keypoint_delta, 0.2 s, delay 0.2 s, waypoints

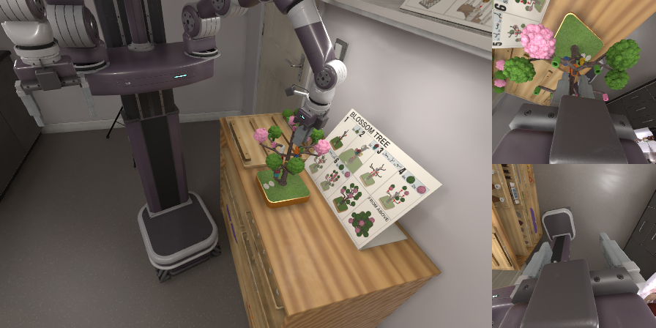R -396 315 519, 0 100 0, -87 0 -50, 94. L 201 447 662, -12 98 13, -75 0 -67, 22. Base. Camera 701, 4 65 76, 100 -6 0

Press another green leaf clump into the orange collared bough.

R500500500500500500500500500 L514468514501499501501499501 B500500500
